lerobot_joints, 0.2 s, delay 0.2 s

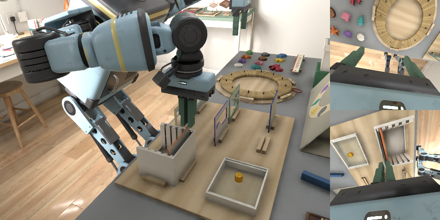R joints 137 61 -96 95 -82 97 -57, 527 -387 137, -1 0 -100, -100 0 1, 7. L joints 150 51 -97 109 -69 98 -122, 469 249 211, 0 0 -100, 0 -100 0, 110. Torso joints 328. Base. Camera 764 -897 474, -44 76 -48, 88 48 -5
{"right_j1.pos": 137.3, "right_j2.pos": 61.3, "right_j3.pos": -95.9, "right_j4.pos": 94.6, "right_j5.pos": -82.1, "right_j6.pos": 96.9, "right_j7.pos": -56.8, "right_grip.pos": 7, "left_j1.pos": 150.0, "left_j2.pos": 50.9, "left_j3.pos": -97.1, "left_j4.pos": 108.5, "left_j5.pos": -68.9, "left_j6.pos": 98.1, "left_j7.pos": -121.8, "left_grip.pos": 100, "t1.pos": 328.1, "forward.pos": 0.0, "left.pos": 0.0, "turn_left.pos": 0.0}

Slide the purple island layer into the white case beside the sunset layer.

{"right_j1.pos": 136.7, "right_j2.pos": 50.3, "right_j3.pos": -95.9, "right_j4.pos": 93.8, "right_j5.pos": -80.2, "right_j6.pos": 94.5, "right_j7.pos": -46.7, "right_grip.pos": 8, "left_j1.pos": 149.9, "left_j2.pos": 50.9, "left_j3.pos": -97.2, "left_j4.pos": 108.5, "left_j5.pos": -69.0, "left_j6.pos": 98.0, "left_j7.pos": -121.9, "left_grip.pos": 100, "t1.pos": 328.6, "forward.pos": 0.0, "left.pos": 0.0, "turn_left.pos": 0.0}
